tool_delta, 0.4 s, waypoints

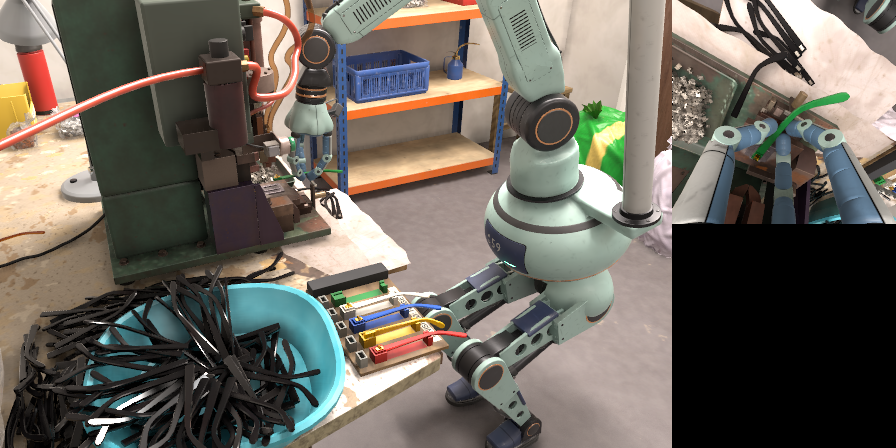R -75 494 1093, -11 99 -5, 39 0 -92, 10, tips 0 -17 147, 9 6 147, -9 4 147. Base. Camera 593, -1 49 87, 100 3 0

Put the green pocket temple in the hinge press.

R494502504502499498498t500501499i500500500m501499500 B500500500
